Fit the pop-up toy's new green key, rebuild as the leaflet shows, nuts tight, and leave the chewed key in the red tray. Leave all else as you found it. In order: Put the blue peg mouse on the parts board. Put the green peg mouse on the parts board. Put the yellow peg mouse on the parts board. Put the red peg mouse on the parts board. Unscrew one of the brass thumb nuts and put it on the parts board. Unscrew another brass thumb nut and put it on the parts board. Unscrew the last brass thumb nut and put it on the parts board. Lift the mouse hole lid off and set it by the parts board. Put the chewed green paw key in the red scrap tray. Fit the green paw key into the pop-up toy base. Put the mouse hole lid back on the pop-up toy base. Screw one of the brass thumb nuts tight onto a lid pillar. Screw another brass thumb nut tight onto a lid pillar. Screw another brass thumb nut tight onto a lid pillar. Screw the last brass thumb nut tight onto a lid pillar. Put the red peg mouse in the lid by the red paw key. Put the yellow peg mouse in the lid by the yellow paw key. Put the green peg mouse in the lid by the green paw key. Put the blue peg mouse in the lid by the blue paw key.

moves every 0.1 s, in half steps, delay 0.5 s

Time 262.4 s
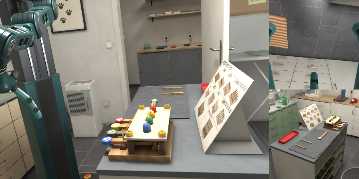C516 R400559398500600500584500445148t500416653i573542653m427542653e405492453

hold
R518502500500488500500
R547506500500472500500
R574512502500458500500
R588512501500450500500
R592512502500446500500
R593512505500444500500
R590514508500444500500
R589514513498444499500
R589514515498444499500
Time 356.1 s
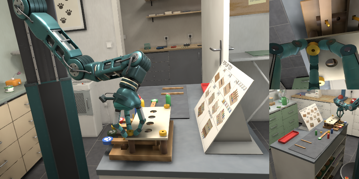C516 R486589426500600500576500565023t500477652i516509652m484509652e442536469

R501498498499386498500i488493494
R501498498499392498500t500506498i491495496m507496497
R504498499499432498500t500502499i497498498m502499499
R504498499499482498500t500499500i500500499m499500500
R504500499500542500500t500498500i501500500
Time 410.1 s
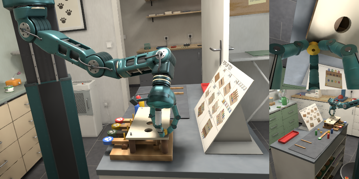C516 R515589421500600500542500591021t500480652i515509651m484509652e462534465

R498500499500380500500t500507496i491495496m510494495
R498500499501378498500t500508496i491495495
R499498498501408498500t500504499i496498498m505497498
R499498498499456498500t500500501i501500500m499500500
R500498500499520498500t500499500i501501500
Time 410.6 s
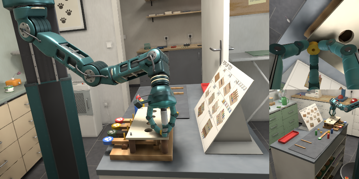C516 R515589421499600500488500599021t500480652i515509651m484509652e456543466

R500500500502578499500t500498500i502501500m499501500
R501500502502610499500t500498500i502501500m499501500
R502500501500620500500t500499500i502501501m499500500
R502500501498618501500t500505500i498499501
R502500499498610501500t500505500
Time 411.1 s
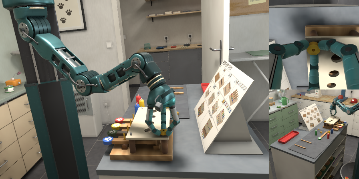C516 R515589421499600499425500566022t500479652i516509651m483510652e448552464

R500498500498592501500t500505500i497498500
R500498500499554502500t500502499i497498499m504498499
R500498500500508500500t500504497i492495495m509495496
R502500501502456499500t500505496i490494494m510494495
R500500500500422500500t500505497i492495495m508496496
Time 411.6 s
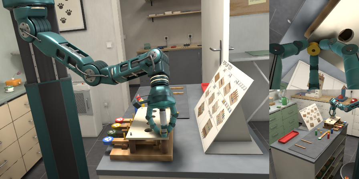C516 R515589421500600500514500599024t500479653i517510652m482511652e456542466

R500498500500400500500i493496496m506497497
R500498500500388500500i492495496m506496497
R500498500500380500500t500507498i491495496m508496497
R500498500499376498500t500507497i490494495m509495496
R500498500499408498500t500503499i495497498m504498498
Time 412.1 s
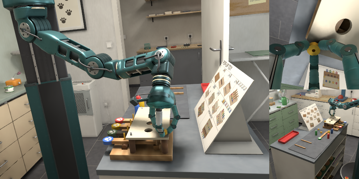C516 R515589421500600501526500597020t500481651i516509652m484509651e461535465

R500498500499458498500t500499500i500500499m499500500
R500498500502520499500i501501500
R501498502502578499500t500498500i501501500m499501500
R501500502500610500500t500497500i502501500m498501500
R500502500498622501500t500499500i501500500m500500501
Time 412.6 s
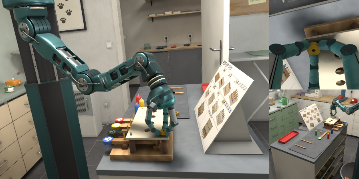C516 R515589421499600500431500572020t500481652i516509652m484509652e449551465

R500500500499618502500
R500498500499610502500t500504499i495497498m505497498
R500498500498592501500t500499501i501500501m501499500
R498498499498554501500i497498501m503498500
R498500501500508500500t500502499i498499499m504498499
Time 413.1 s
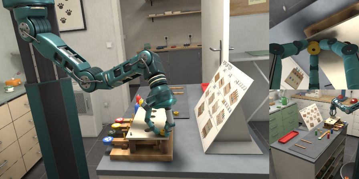C516 R515589421500600501472500596026t500478652i518510652m482510652e451549466

R500500500502456499500t500507497i493496496m509495496
R500500500500420500500t500509496i490494494m512493493
R498500501500400500500t500507497i492495495m510494494
R498498501500388500500t500507497i491495495
R498498499500380500500t500508497i490494495m510494495
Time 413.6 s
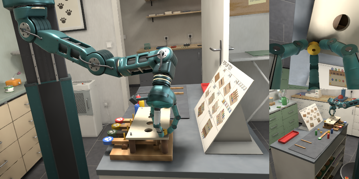C516 R515588421500600500545500589024t500478653i517510653m483510653e463532464

R498498499500378500500t500507497i491495495
R498498499499408498500t500503499i495497498m505497498
Rt500499500i501500500m500500499
R500498500501520498500m499500500
R500500500502576499500t500498500i502501500m499501500
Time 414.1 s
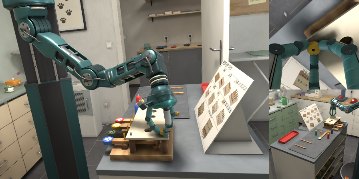C516 R515589421499600500467499594020t500480651i516509651m485509652e454546466

R500500500500610500500t500498500i502501500m499501500
R502500501500622500500t500499501i502501501
R502498499498618501500t500503501i498499501
R502498499499612502500
R500498500499592502500t500505500i496498500
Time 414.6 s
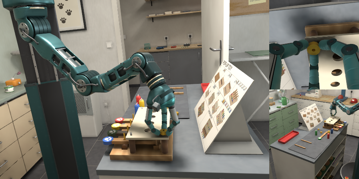C516 R515588421500600500435500576023t500478652i517510651m483510652e448551465

R500498500498552501500t500503499i497498499m504498499
R500500500500504500500t500506497i492496496m509495497
R500500500500454500500t500507496i490494494m512493495
R500500500500418500500t500508496m510494495
R498498501500398500500
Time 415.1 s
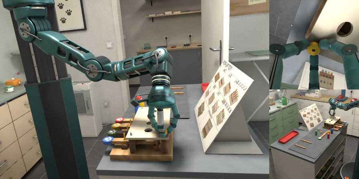C516 R515589421500600500532500595024t500480653i517510653m482510652e459538465

R498498501502386499500t500508496i490494495m510494495
R498498501502378499500t500509496
R498498501499378498500t500508496i491495495m509495495
R500498500499414498500t500504499i496498498m504498498
R500498500499464498500t500499500i501500500m499500500
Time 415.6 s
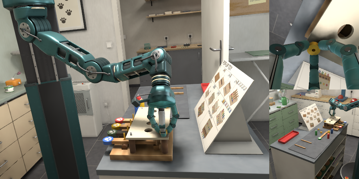C516 R515589421499600500506500600020t500481652i515509652m484509652e459540466

R500498500500526500500
R500500500500582500500t500498500i501501500m499501500
R500500500500612500500t500498500i502501500m498501500
R500500500500620500500t500499500i501500500m499500500
R500498500498618501500t500504499i496498499m504498499
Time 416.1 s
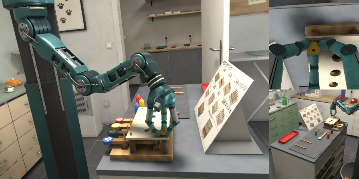C516 R515589421499600500425500566021t500481652i516509652m484509652e448551464

R500498500499614502500t500508497i491495496m509495496
R500498500499590502500t500510496i488493494m513493494
R498498499498546501500
Rt500507497i492495496m509495496
Rt500505498i494496497m507496497
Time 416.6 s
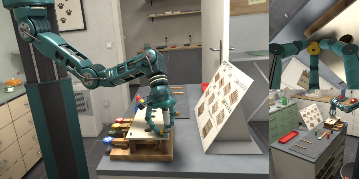C516 R515588421501600501495499600026t500478652i518510652m482510652e454546466

Rt500506498i493496497
R498500501501480502500t500507497i491495496m510494495
R500500500502440501500t500509496i490494495m511494494
R498500501502406499500
R498500501499388498500t500507497i492495496m508495496
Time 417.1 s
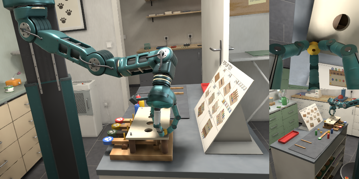C516 R515588421500600500545500589020t500481652i515509651m484509652e462532464

R498500501499382498500t500508496i491494495m509494495
R498500501500378500500i490494495m510494495
R498500499500388500500t500506498i493496497m507496497
R500500500499430498500t500502499i498499499m502499499
R500500500501486498500t500499500i501500500m499500500
